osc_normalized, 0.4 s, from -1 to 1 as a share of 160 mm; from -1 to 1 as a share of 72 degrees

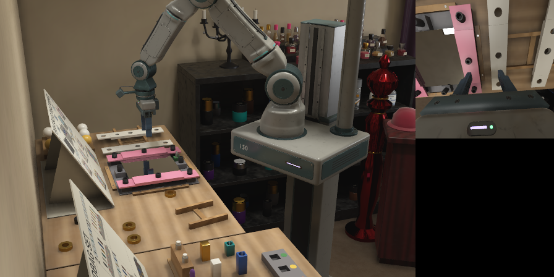R 288 -425 99, 0 0 -100, -45 -90 0, 60. Base. Camera 1373 959 760, -66 -65 -37, -70 71 0

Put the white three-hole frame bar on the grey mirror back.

[-0.095, -0.198, -0.005, 0.000, 0.000, 0.000, -0.09, 0.000, 0.000, 0.000]
